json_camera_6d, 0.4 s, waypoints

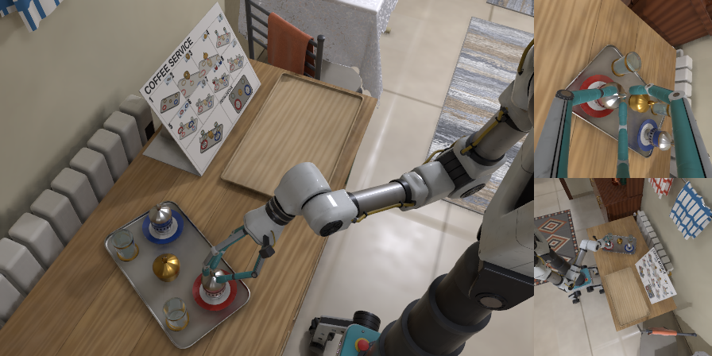R -115 204 1008, -65 64 40, -68 -73 6, 25, tips 0 -19 199, 16 9 199, -17 10 199. Base. Camera 1049, 5 -60 -80
{"arm": {"position": [-0.115, 0.204, 1.008], "rotation": [-0.331, 0.227, -0.916, -0.680, -0.730, 0.065], "gripper": 0.025, "thumb": [0.000, -0.019, 0.199], "index": [0.016, 0.009, 0.199], "middle": [-0.017, 0.010, 0.199]}, "base": [0.000, 0.000, 0.000]}

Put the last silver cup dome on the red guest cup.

{"arm": {"position": [-0.084, 0.170, 0.984], "rotation": [-0.331, 0.227, -0.916, -0.680, -0.730, 0.065], "gripper": 0.044, "thumb": [0.000, -0.031, 0.199], "index": [0.027, 0.016, 0.199], "middle": [-0.027, 0.015, 0.199]}, "base": [0.000, 0.000, 0.000]}
